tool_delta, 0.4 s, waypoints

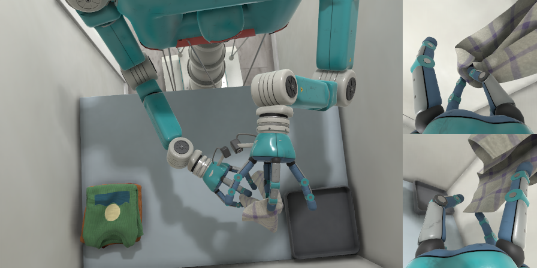R 124 876 -46, 85 -6 -52, -52 0 -86, 34, tips 0 -24 123, 91 0 113, 0 24 123, -96 0 108. L 126 605 -47, -7 0 -100, 1 100 0, 0, tips 0 3 125, 75 0 122, 0 -9 125, -76 0 122. Base. Camera 1932, 0 99 13, 100 0 0

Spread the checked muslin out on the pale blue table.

R502500496500500500486t500509500i505500495m500494500r499500500 L500500500t500463465i500500500m500544448r500500500
